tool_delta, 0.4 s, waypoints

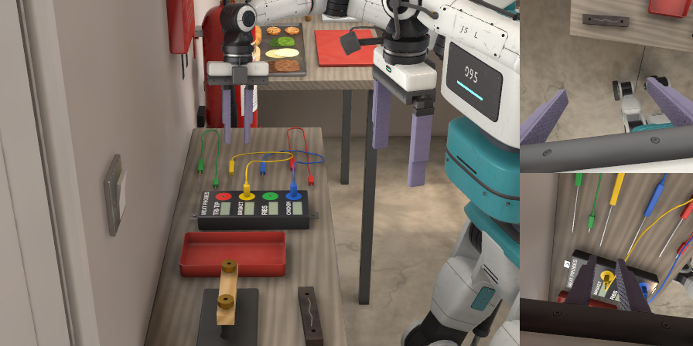R -63 737 1614, -3 97 -25, 99 7 14, 31. L 207 563 1143, 0 100 0, -26 0 97, 128. Base. Camera 865, -1 46 89, 100 2 0

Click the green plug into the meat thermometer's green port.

R558468544501450512500 L500500500500500500500 B500500500
